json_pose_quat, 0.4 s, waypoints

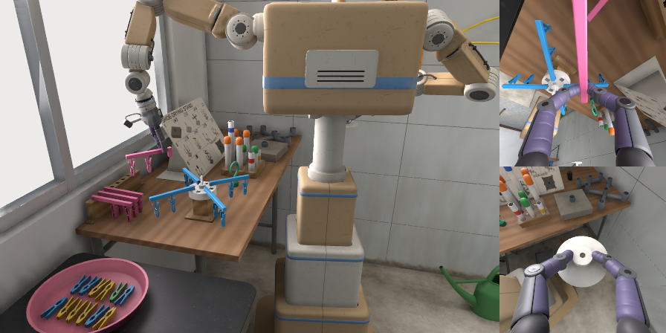R 339 -119 234, 49 58 -65, 76 -64 0, 27, tips 0 -22 146, 0 21 147. L -29 548 230, 14 -19 -97, 82 58 1, 5, tips 0 12 145, 0 -9 146. Base. Camera -1175 173 648, 92 7 -38, 7 -100 -1
{"right": {"position": [0.339, -0.119, 0.234], "rotation": [0.177, -0.823, -0.382, -0.380], "gripper": 0.027, "thumb": [0.000, -0.022, 0.146], "index": [0.000, 0.021, 0.147]}, "left": {"position": [-0.029, 0.548, 0.230], "rotation": [0.109, 0.458, 0.881, -0.052], "gripper": 0.005, "thumb": [0.000, 0.012, 0.145], "index": [0.000, -0.009, 0.146]}, "base": [0.000, 0.000, 0.000]}

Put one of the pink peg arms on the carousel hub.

{"right": {"rotation": [0.178, -0.823, -0.382, -0.381], "gripper": 0.012, "thumb": [0.000, -0.015, 0.144], "index": [0.000, 0.011, 0.144]}, "left": {"position": [-0.036, 0.494, 0.220], "rotation": [0.078, 0.723, 0.681, -0.081], "gripper": 0.000, "thumb": [0.000, -0.019, 0.125], "index": [0.000, 0.034, 0.111]}}
